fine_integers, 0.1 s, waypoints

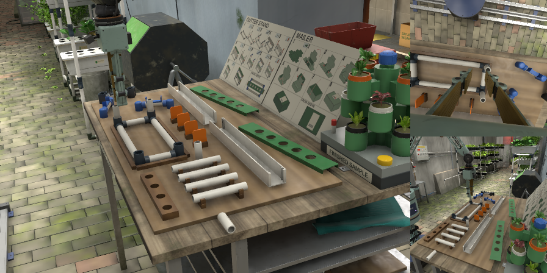R 709 254 139, -1 0 -100, 0 100 0, 42. Base. Camera 476 -1287 628, 29 87 -39, 93 -35 -7
70946,25432,13859,-29,-31356,-63,4244,0,0,0

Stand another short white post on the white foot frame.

73122,20296,14122,5,-31418,4,4244,-6,-3,0
